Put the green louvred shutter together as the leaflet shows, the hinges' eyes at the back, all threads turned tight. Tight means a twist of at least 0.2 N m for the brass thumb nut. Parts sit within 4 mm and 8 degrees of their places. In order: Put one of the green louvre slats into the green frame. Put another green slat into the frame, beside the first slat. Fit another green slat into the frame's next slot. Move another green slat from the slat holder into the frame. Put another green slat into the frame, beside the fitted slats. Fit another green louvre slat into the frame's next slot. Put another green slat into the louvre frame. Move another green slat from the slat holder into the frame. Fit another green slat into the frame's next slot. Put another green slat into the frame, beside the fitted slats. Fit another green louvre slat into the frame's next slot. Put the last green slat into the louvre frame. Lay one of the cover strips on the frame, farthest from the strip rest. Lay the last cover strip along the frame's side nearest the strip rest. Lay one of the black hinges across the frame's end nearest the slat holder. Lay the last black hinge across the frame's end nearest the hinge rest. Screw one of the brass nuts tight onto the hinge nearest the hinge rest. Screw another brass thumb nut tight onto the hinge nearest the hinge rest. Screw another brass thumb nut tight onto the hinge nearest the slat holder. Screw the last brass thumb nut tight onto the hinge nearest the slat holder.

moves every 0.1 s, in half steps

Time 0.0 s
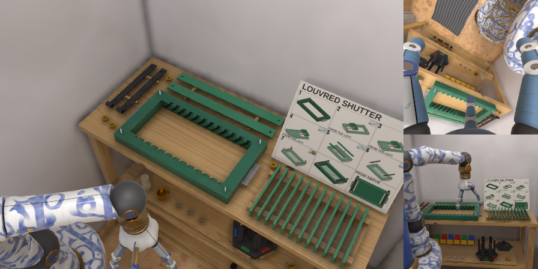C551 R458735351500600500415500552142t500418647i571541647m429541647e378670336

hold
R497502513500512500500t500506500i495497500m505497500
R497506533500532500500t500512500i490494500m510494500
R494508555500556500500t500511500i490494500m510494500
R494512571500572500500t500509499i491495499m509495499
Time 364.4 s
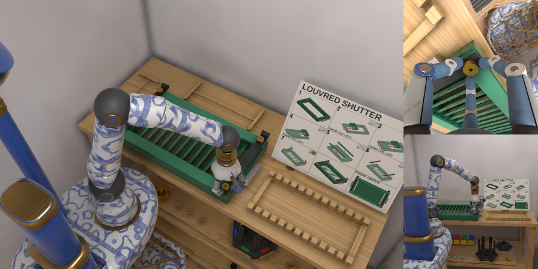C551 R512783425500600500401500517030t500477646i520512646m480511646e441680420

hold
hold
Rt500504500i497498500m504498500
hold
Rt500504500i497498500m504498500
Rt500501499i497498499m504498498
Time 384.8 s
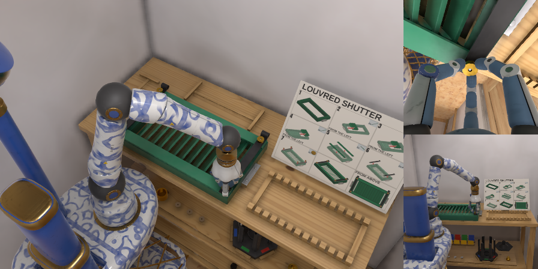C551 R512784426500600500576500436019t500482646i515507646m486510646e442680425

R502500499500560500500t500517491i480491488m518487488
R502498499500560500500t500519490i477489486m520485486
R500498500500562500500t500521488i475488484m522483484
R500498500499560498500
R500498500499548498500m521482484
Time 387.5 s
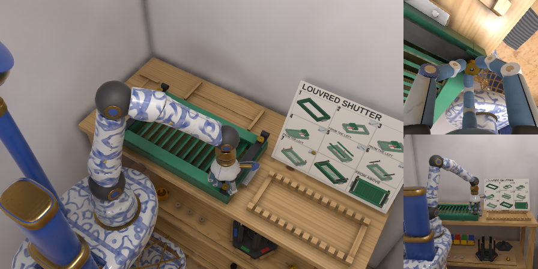C551 R512784426500600500445500416018t500484646i518506646m485504645e441680426

Rt500499500i500501500m499500500
Rt500499500i500501500m499500500
Rt500499499i501502500m498501500
R501500497t500499499i502502500m499501500
Rt500499499m498501500
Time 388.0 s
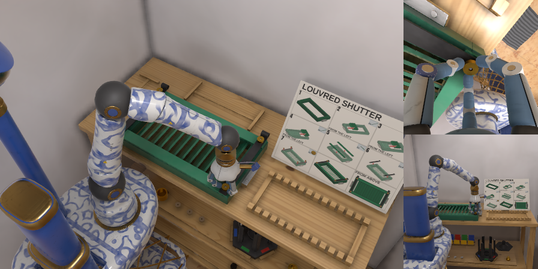C551 R512783426501600500445500417025t500479646i520507646m482505646e441680426

Ri501501500
R500498500500492500500
R501490502500458500500
R502484504500418500500
R501496502500398500500i500501500m500502500
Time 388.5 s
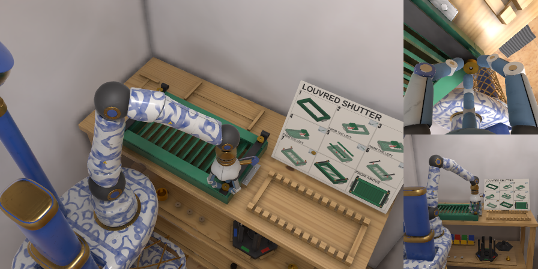C551 R512782426501600500463500407027t500479646i521508646m480506646e440680426

R500512500500402500500t500499500i499502500m500503500
R500512500500438500500t500498501i499503500m500504501
hold
R500500500m499502501
Ri500501500m499502500
Rt500502500i498499500m503500500
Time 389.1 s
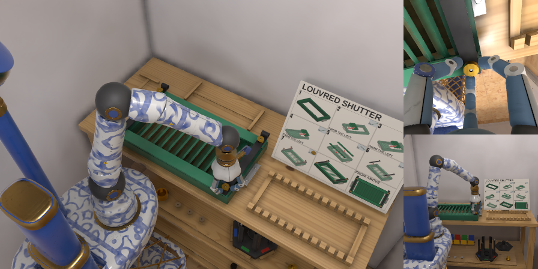C551 R512783426501600500518500402030t500477646i520511646m480511647e441680425

Rt500505500i496498500m505498500
R502500499i496498500
Rt500505500i496498500m504497500
Rt500501500i496498500m500500499
Ri499500500m502499499
Rt500509496i490495495m512493494
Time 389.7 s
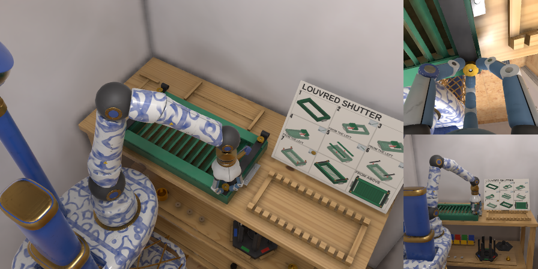C551 R512784426501600500518500402021t500482647i515509647m483509647e441680425

Rt500515492i483490489m520489489
Rt500516492i482490489m521488488
hold
R500498500500502500500t500514493
R501498497500512500500
R500498496500524500500
R500498496500530500500
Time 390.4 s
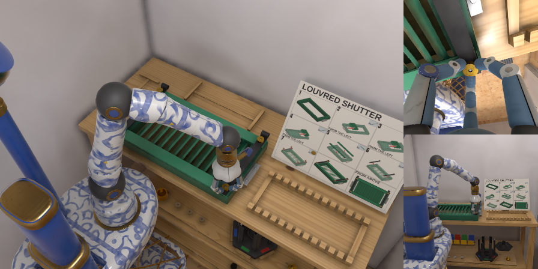C551 R512784426500600500509500400019t500483646i515506646m484509646e441680426

R501498497500530500500t500517492i479492488m522487487
R501498497500532500500t500519490i476492486m523485485
R501498497500532500500t500521489i473491484m524483483
R501498497500532500500i473493484m523481483
R501498497499532498500i472494484
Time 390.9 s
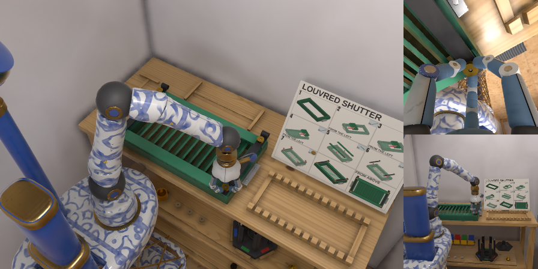C551 R512784426500600501481501402018t500483646i516503645m487512646e441681426

R499498498499532498500i472496484m522479483
R499498498500532500500i471497484m521477483
R501498497500534500500
R501498497500534500500i469500484m518474483
R498498496500534500500
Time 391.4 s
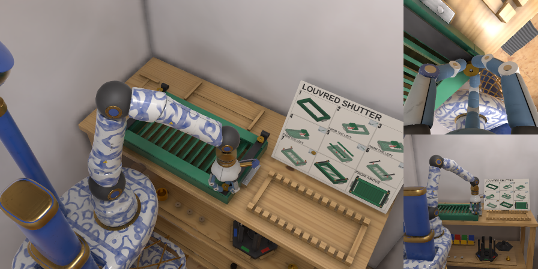C551 R512784426501600500457501410018t500483646i517501645m489514646e441680427

R498498496500532500500i469503484m517471482
R496498497500520500500i469504485m516469482
R496498500t501521489i471506486m516468482
Rt501521488i475501486m516468481
hold
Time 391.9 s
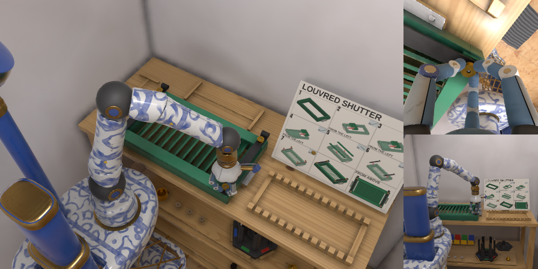C551 R513784425501600500443501418017t500482646i511507644m488513646e441680427

Rt501516491i485494491m515476485
Rt500506498i494499498m506493497
Rt500500501i500501500m500501500
Rt500499500i500502500m498501500
Rt500499499i500502499
Rt500498499i500502499m497500500
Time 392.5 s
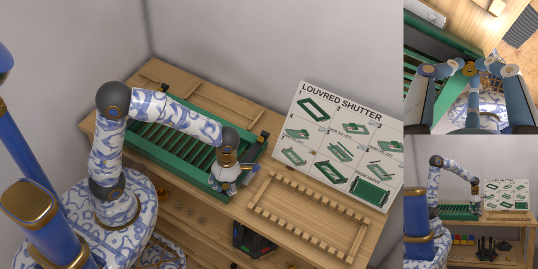C551 R512783425501600500442501418023t500479647i515508645m487516646e441680427

Rt500495500i504504500m493501500
Rt500489500i511508501m487502500
Rt500485500i518511501m485504500
Rt500484500i518510501m484505500
Rt500488500i513507500m487505500
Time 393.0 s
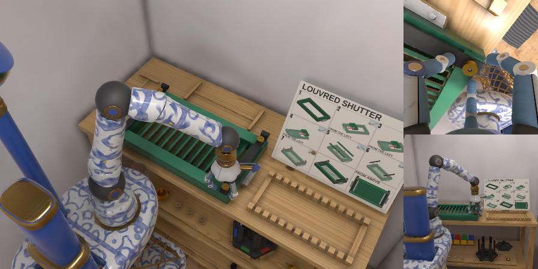C551 R512784425501600500442501418060t500461647i533520646m469520647e441680427

Rm492503500
hold
Ri501500500
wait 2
R500498500
hold
R500496500
R500478500
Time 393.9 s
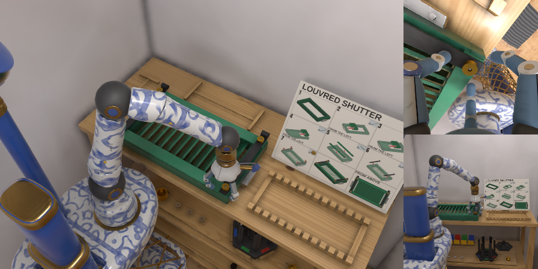C551 R512783425501600500442501418070t500457647i537522646m463522646e441680426

R499454498
R494436492
R487426484
R483420475
R478418466
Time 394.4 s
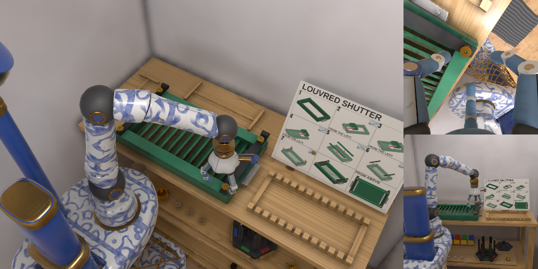C551 R510766422501600500442501418070t500457647i537521646m463522646e432678420

R476416463
R475416464
R477430469
R484448477
R493472486
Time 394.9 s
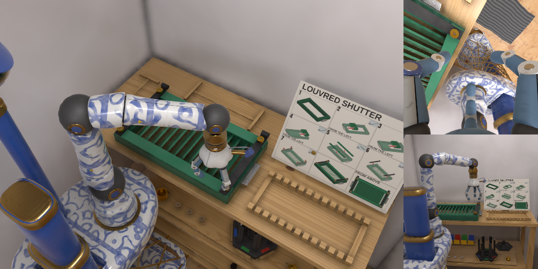C551 R504747414501600501442501418070t500457647i537521646m463522646e422678413

R497490495
hold
hold
hold
hold
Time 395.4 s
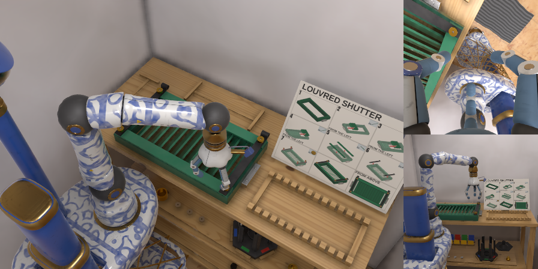C551 R503746413501600500442501418070t500457647i537521646m463522646e422678413

hold
hold
hold
hold
hold
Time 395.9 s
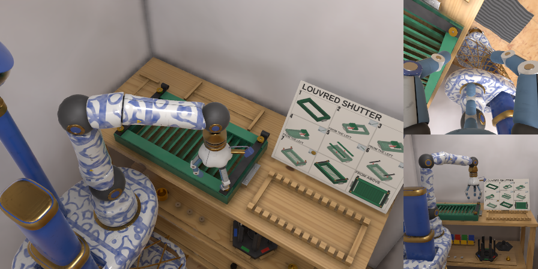C551 R503746413501600500442501418070t500457647i537521646m463522646e422678413

done
